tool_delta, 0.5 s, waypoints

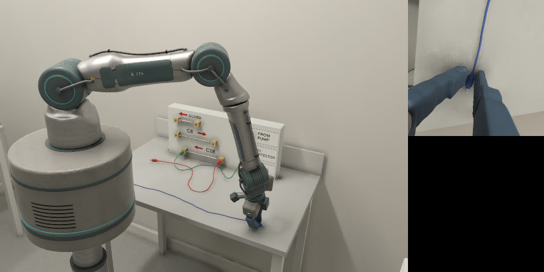R 202 795 1045, 15 93 33, 43 -36 83, 16. Base. Camera 1615, 1 41 91, 100 -2 0

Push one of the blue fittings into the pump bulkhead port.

R500497513500500500493 B500500500
